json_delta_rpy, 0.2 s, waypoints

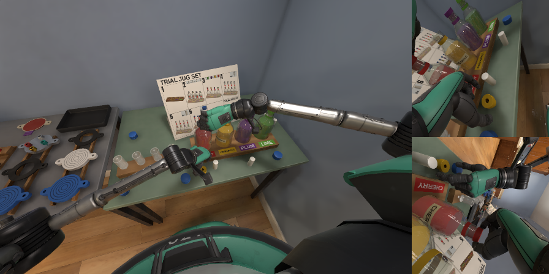R 494 -110 186, 78 43 -46, -54 84 -12, 12, tips 16 28 124, 16 66 125, 7 45 63, -10 43 56, -22 42 51. L 365 -78 39, 1 0 -100, -63 78 0, 43, tips 15 -7 125, 15 -86 125, 7 -44 74, -10 -40 66, -21 -39 59. Base. Head -14 48. Camera 102 -19 571, 61 -17 -78, -24 -97 1

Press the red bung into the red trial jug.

{"right": {"position": {"x": 0.2, "y": -0.2, "z": -2.0}, "rotation": {"roll": -0.1, "pitch": 0.0, "yaw": 0.0}, "grip": 0.00, "thumb": {"thumb_x": 1.0, "thumb_y": 7.0, "thumb_z": -2.0}, "index": {"index_x": 1.3, "index_y": -7.5, "index_z": -2.0}, "middle": {"middle_x": 0.0, "middle_y": 0.1, "middle_z": 0.0}, "ring": {"ring_x": -0.3, "ring_y": -0.5, "ring_z": 0.5}, "little": {"little_x": 0.5, "little_y": -0.5, "little_z": 0.3}}, "left": {"position": {"x": -1.8, "y": -1.1, "z": -13.0}, "grip": 0.35, "thumb": {"thumb_x": 0.0, "thumb_y": -8.0, "thumb_z": 0.0}, "index": {"index_x": 0.0, "index_y": 8.5, "index_z": 0.0}, "middle": {"middle_x": 0.0, "middle_y": 0.0, "middle_z": 0.1}, "ring": {"ring_x": -0.1, "ring_y": 0.1, "ring_z": 0.0}, "little": {"little_x": -0.3, "little_y": -0.1, "little_z": -0.9}}, "base": {"forward": 0.0, "left": 0.1, "turn_left": 0.0}, "head": {"pan": 0.1, "tilt": 0.0}}
